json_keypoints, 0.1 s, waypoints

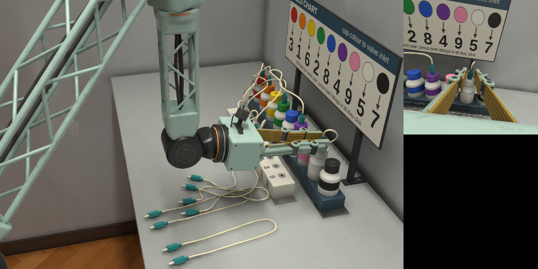R 306 -770 998, 0 -99 -14, -100 0 0, 27. Base. Camera -559 -277 1630, 82 -19 -54, -24 -97 -1
{"arm": {"points": [306.0, -651.0, 1015.0, 328.9, -769.9, 998.3, 282.4, -769.8, 998.4]}, "base": [0.0, 0.0, 0.000]}

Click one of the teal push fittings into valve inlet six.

{"arm": {"points": [311.9, -637.2, 1046.1, 329.3, -754.6, 1016.7, 282.8, -752.3, 1016.7]}, "base": [0.0, -0.1, 0.000]}
